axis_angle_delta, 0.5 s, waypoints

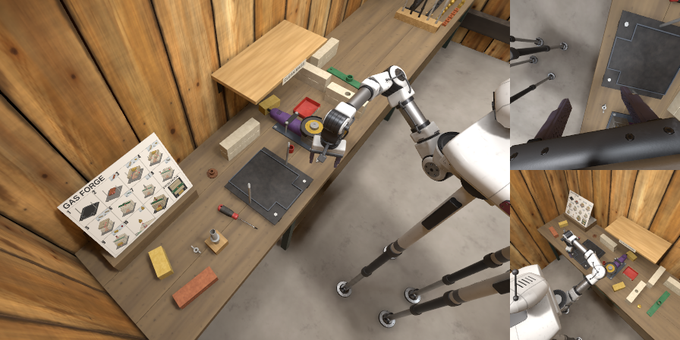R 492 357 310, -1 0 -100, 73 69 -1, 80. Base. Camera 104 905 1252, 45 -28 -85, -55 -84 -1

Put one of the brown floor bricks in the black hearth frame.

position: 0.0 0.0 0.0
base: 0.1 9.8 3.5
